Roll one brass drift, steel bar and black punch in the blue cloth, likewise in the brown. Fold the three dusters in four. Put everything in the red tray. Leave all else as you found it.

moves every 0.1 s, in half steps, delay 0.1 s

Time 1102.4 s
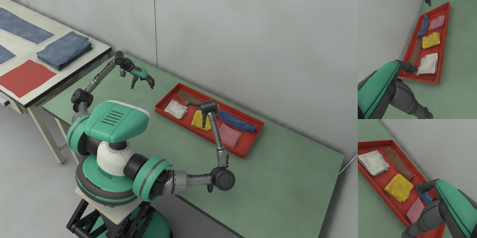C548 R540759489500600500525500597096t515490624i524604625m507604625r490540566l478539559e554766404 L452759546500600500401500490096t515511623i524396625m506396626r490460566l479461560e369766525

hold
hold
hold
hold
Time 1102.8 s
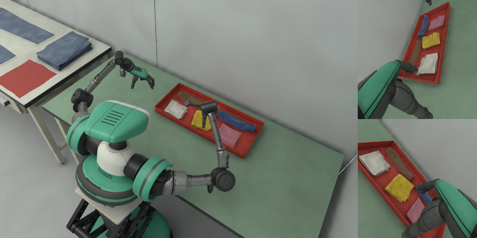C548 R540759488500600500525500597096t515490624i524604625m507604625r490540566l478539559e554766403 L452759546500600501401500490096t515511623i524396625m506396626r490460566l479461560e369766525

hold
hold
hold
hold
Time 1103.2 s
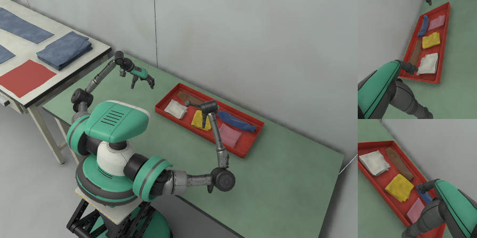C548 R540759488500600500525500597096t515490624i524604625m507604625r490540566l478539559e554766403 L452759546500600501401500490096t515511623i524396625m506396626r490460566l479461560e369766525

done
